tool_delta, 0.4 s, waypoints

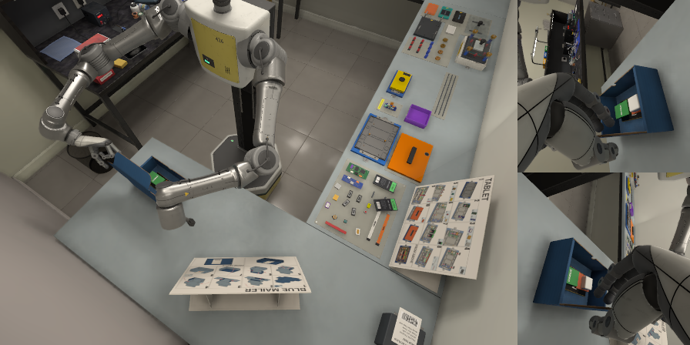R -620 915 552, 28 78 -55, 90 -2 43, 25, tips 15 29 134, 26 70 136, 7 70 135, -11 43 72. L -375 915 384, -62 78 6, -7 2 -100, 22, tips 15 -29 134, 26 -66 136, 6 -70 135, -11 -44 71. Base. Camera 1092, 0 87 49, 100 0 0

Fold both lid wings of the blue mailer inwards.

R503506498506500506486t501506500i500491500m500492500r500500500 L501494499495500494485t502493500i500510500m500508500r500500500 B500499500
